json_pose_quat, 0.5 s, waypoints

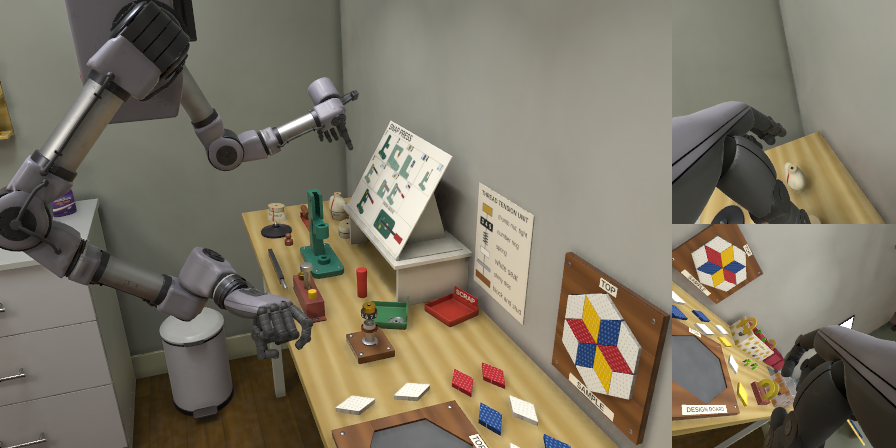R 183 -437 198, 15 -61 -78, 68 -50 53, 21, tips 15 21 108, 23 71 109, 5 44 75, -11 40 66, -27 37 59. L 546 418 315, 38 6 -92, 2 -100 -5, 96, tips 15 12 123, 26 -105 124, 5 -106 125, -16 -106 122, -40 -102 103. Camera 65 -1232 779, 24 89 -40, 96 -28 -4
{"right": {"position": [0.183, -0.437, 0.198], "rotation": [0.328, 0.865, 0.375, -0.054], "gripper": 0.021, "thumb": [0.015, 0.021, 0.108], "index": [0.023, 0.071, 0.109], "middle": [0.005, 0.044, 0.075], "ring": [-0.011, 0.040, 0.066], "little": [-0.027, 0.037, 0.059]}, "left": {"position": [0.546, 0.418, 0.315], "rotation": [0.028, -0.981, -0.003, -0.194], "gripper": 0.096, "thumb": [0.015, 0.012, 0.123], "index": [0.026, -0.105, 0.124], "middle": [0.005, -0.106, 0.125], "ring": [-0.016, -0.106, 0.122], "little": [-0.040, -0.102, 0.103]}}

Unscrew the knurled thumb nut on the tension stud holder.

{"right": {"position": [0.174, -0.379, 0.182], "rotation": [0.226, 0.951, 0.172, 0.120], "index": [0.023, 0.070, 0.109]}}
